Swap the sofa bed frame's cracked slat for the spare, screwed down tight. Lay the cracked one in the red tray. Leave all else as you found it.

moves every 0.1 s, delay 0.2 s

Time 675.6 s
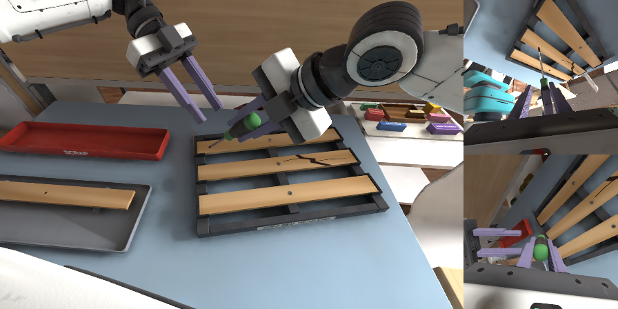C548 R506572331452580536550559436029e603535271 L490566336557571459559500581046e402521307 E516548

R534497514473536493500 L507524501513506502500
R535496514475538491500 L512539501521510503500
R535497514478539489500 L515550502527514505497
R535497514481540487500 L516555503530516506500
R531501512485535487500e466483509 L516555503529517508500
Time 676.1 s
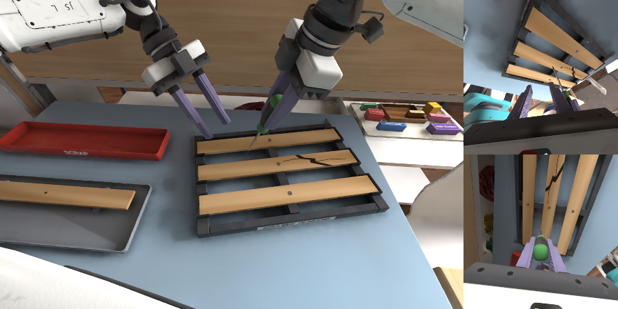C548 R524570338482597514496513401029e589523278 L495583337548584474571480567046e403523308 E516548

R523508509490526490500 L515552502527517509500e519496509
R514515506495516493500 L513542502522514508500
R506520503 L508527501515510505500
R501516501 L504514501508505503500
R500507500 L502505501503502501497
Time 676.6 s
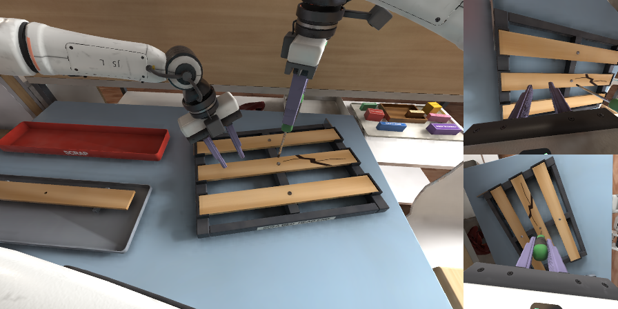C548 R535576342500600500456500410029e577520282 L502608337532595503589469533043e412523313 E516548

L500501500
hold
hold
R500500500
hold
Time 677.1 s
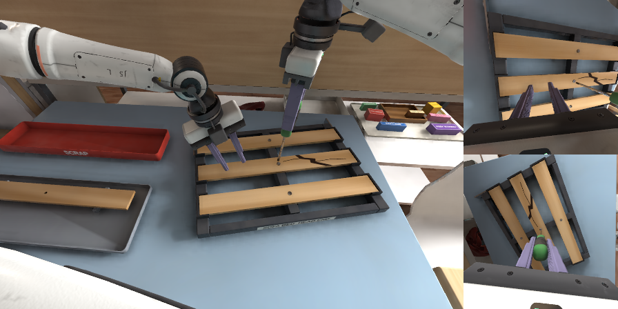C548 R535578342500600500457500410029e578521282 L503609338531595505590469530040e413523313 E516548

hold
R500501500500499500500
R502504500500496499500
R502506501500495499500
R501506501
R500505500
R500504500
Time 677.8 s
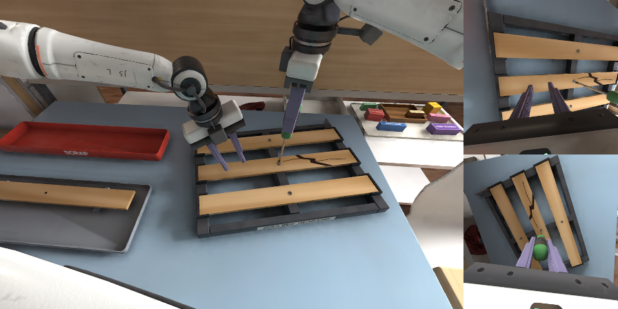C548 R535580342501600500461500408029e578523282 L503609338531595505590469530040e413523313 E516548

R500504500
hold
R500503500500489500500
R500503500500470500500
R500503500500457500500
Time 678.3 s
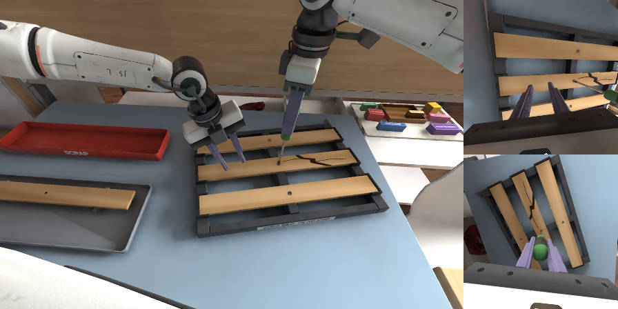C548 R535581343501600501467501406029e578523282 L503609338531595505590469530040e413523313 E516548

R500503500500453500500
R500502500499453500500
R500503500499453500500
R500503500500452500500
R501503500500452500500
